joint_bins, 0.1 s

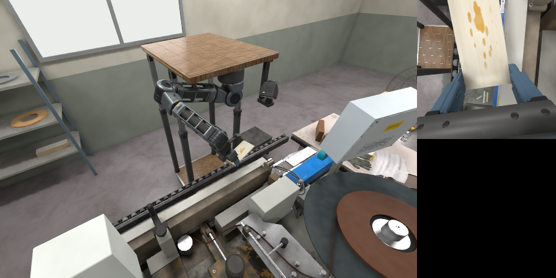R joints 98 109 -102 123 -52 69 -93, 596 -205 263, -11 43 -90, 97 24 -1, 71. Torso joints 417. Camera 1133 -638 985, -67 38 -64, 53 85 -5

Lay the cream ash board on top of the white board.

119 125 133 134 125 125 142 167 128
